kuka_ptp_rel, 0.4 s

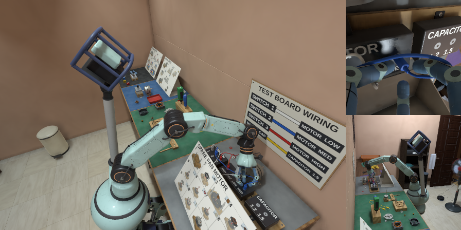R joints 13 33 68 -29 77 111, 517 -246 93, -21 -47 -86, -36 -78 52, 29, tips 0 -22 146, 20 11 146, -19 11 147. Torso joints 157. Base. Camera 101 -639 899, 18 78 -59, 95 -29 -9

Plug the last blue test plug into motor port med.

PTP_REL {A1 -1.10, A2 -1.21, A3 -4.54, A4 0.60, A5 5.95, A6 -2.55}
GRIP(32.9)
